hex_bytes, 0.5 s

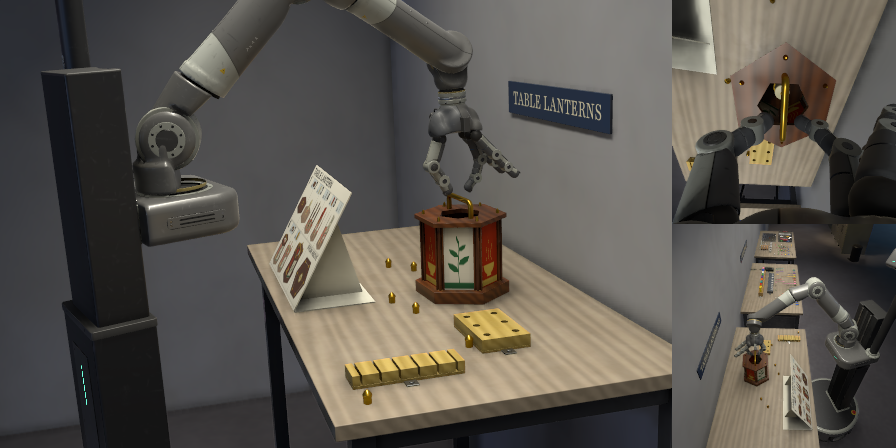R 247 363 1852, 4 100 1, 95 -4 30, 28, tips 0 -27 176, 30 124 158, 0 25 178, -30 123 159. Base. Camera 614, -1 23 97, 100 6 0

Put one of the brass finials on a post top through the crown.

C4B76883B8208107E6CFB80080080080080D7FE80080080080080D7F2800800800
